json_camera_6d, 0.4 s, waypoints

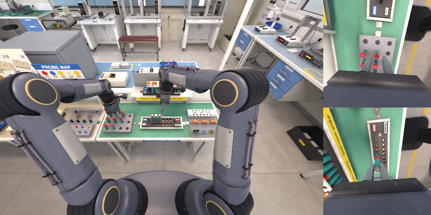R 8 -11 694, -9 64 77, 0 77 -64, 17. L -265 43 729, 10 64 76, 0 77 -64, 30. Base. Head 0 50. Camera 695, 0 -64 -77
{"right": {"position": [0.008, -0.011, 0.694], "rotation": [0.996, 0.058, 0.072, 0.001, 0.769, -0.640], "gripper": 0.017}, "left": {"position": [-0.265, 0.043, 0.729], "rotation": [0.995, -0.062, -0.076, -0.001, 0.766, -0.642], "gripper": 0.030}, "base": [0.000, 0.000, 0.000], "head": [-0.001, 0.871]}

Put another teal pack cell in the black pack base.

{"right": {"position": [0.011, -0.004, 0.702], "rotation": [1.000, 0.003, 0.004, 0.000, 0.768, -0.640], "gripper": 0.000}, "left": {"position": [-0.269, 0.055, 0.745], "rotation": [1.000, 0.001, 0.000, -0.001, 0.766, -0.643], "gripper": 0.030}, "base": [0.000, 0.000, 0.000], "head": [-0.002, 0.871]}
